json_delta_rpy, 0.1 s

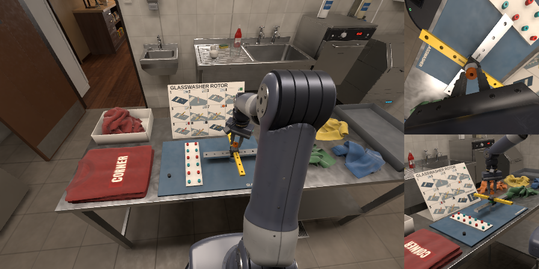R 516 -58 136, 0 0 -100, 58 81 0, 25. Base. Head -6 45. Camera 22 145 706, 70 -7 -71, -10 -100 0

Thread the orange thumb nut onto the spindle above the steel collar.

{"arm": {"position": {"x": 0.6, "y": 0.2, "z": -4.7}, "grip": 0.00}}
